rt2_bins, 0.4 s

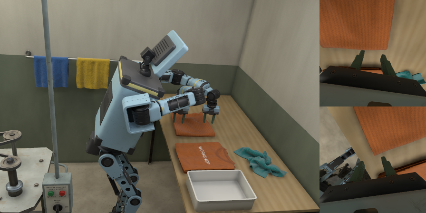R 363 126 921, -1 -1 -100, 98 -19 -1, 50. L 584 122 923, 1 -1 -100, 98 -20 1, 47. Base. Camera -169 -1589 1981, 19 86 -47, 98 -16 11

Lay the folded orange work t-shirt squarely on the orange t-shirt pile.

0 133 127 123 129 127 70 140 135 127 123 129 127 71 138 128 128 128
